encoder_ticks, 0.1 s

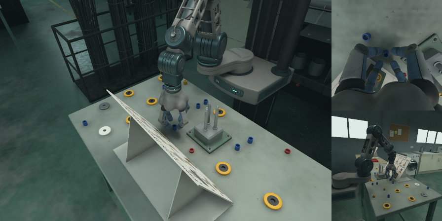R joints 12 -33 13 123 0 44 -69, 519 82 894, 0 0 -100, 0 100 0, 38, tips 0 -28 157, 28 0 158, 0 28 158, -28 0 158. Torso joints 577. Base. Camera 894 598 1503, -41 -64 -65, -80 59 -6
2181,1673,2196,3448,2048,2548,1266,38,0,-28,157,28,0,158,0,28,158,-28,0,158,577,0,0,2048

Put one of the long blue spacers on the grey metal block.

2182,1674,2228,3457,2048,2506,1263,38,0,-28,157,29,0,158,0,29,158,-29,0,158,577,0,0,2048
